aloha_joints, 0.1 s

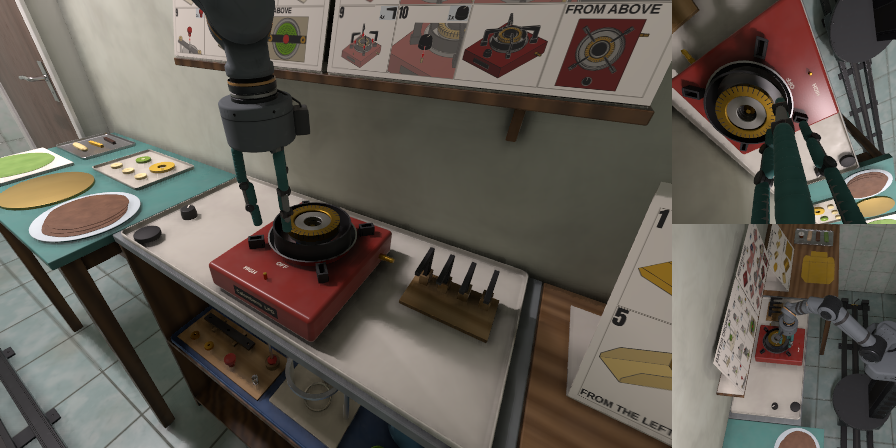R joints -53 74 48 86 -11 50 41, 574 -27 142, 6 0 -100, -97 -24 -6, 51. Torso joints 831. Base. Camera 250 -372 434, 69 46 -56, 56 -83 0
[-0.929, 1.290, 0.843, 1.497, -0.198, 0.867, 0.716, 0.40, 0.831, 0.000, 0.000, 0.000]

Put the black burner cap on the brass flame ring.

[-1.031, 1.285, 0.804, 1.576, -0.191, 0.833, 0.738, 0.55, 0.831, 0.000, 0.000, 0.000]
